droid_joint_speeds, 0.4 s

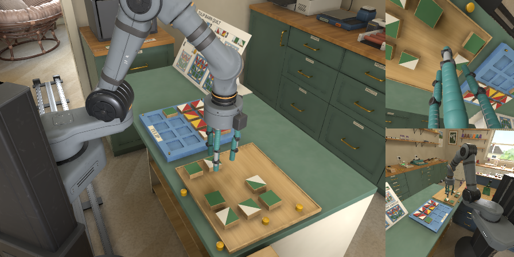R joints 44 30 17 121 -12 49 60, 255 -395 71, 1 1 -100, -53 85 0, 61. Torso joints 733. Base. Camera -411 -568 671, 76 29 -58, 36 -93 0

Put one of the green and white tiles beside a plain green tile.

[0.33, 0.09, 0.33, -0.54, -0.09, 0.26, 0.18, 0.53, 0.000, 0.000, 0.000, 0.000]
